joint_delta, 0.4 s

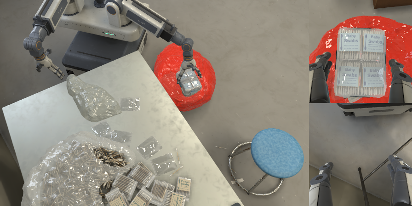R joints -5 91 13 0 -91 -85, 481 -131 384, 0 0 -100, 0 100 0, 126, tips 0 -75 146, 12 74 147, -12 74 147. L joints 82 69 47 19 -55 35, 186 655 227, 30 22 -93, 59 -81 0, 126, tips 0 78 144, 12 -76 145, -12 -77 145. Torso joints 112. Camera 1152 691 1597, -47 -13 -88, -27 96 0

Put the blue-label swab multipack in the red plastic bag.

L500571487487432526500t500500500i500499500m500500500
